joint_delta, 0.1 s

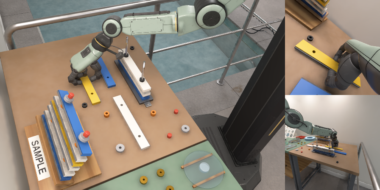R joints 14 28 51 23 -47 -38, 732 -86 -3, 0 0 -100, 97 24 0, 16, tips 23 31 128, 23 81 129, 8 53 82, -13 49 73. Torso joints 772. Base. Camera 733 692 812, -20 -63 -75, -98 20 9

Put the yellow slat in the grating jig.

R500499500499499501485t500505499i501494499m500500496r500501497
